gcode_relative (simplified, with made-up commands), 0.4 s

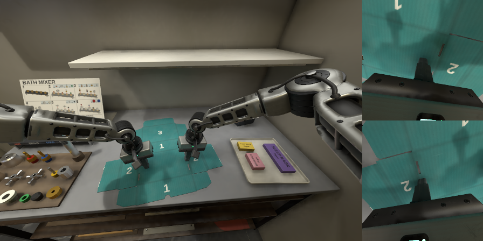R 448 -85 816, -1 18 -98, -7 98 18, 0. L 436 97 816, 1 -17 -99, -6 98 -17, 0. Base. Head -8 38. Camera 123 -11 1293, 78 -11 -61, -14 -99 0

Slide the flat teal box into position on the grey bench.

T1 G91 G1 X22.0 Y-18.5 Z0.9 A-0.2 B-0.2 C-3.3 S0.0
T2 G91 G1 X31.4 Y-17.8 Z0.1 A0.2 B-0.2 C-3.3 S0.1
